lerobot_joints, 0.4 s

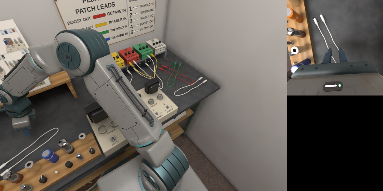R joints -15 40 34 93 -10 41 -45, 487 412 99, -1 32 -95, 100 3 0, 23. Torso joints 518. Base. Head -30 50. Camera -10 112 665, 56 -32 -76, -50 -87 0
{"j1.pos": -14.7, "j2.pos": 39.7, "j3.pos": 34.4, "j4.pos": 93.0, "j5.pos": -9.8, "j6.pos": 40.9, "j7.pos": -44.6, "grip.pos": 20, "t1.pos": 517.9, "forward.pos": 0.0, "left.pos": 0.0, "turn_left.pos": 0.0, "pan.pos": -29.9, "tilt.pos": 49.6}

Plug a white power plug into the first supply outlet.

{"j1.pos": -24.4, "j2.pos": 49.7, "j3.pos": 36.8, "j4.pos": 80.9, "j5.pos": -14.1, "j6.pos": 46.1, "j7.pos": -50.9, "grip.pos": 20, "t1.pos": 517.9, "forward.pos": 0.0, "left.pos": 0.0, "turn_left.pos": 0.0, "pan.pos": -29.9, "tilt.pos": 49.6}
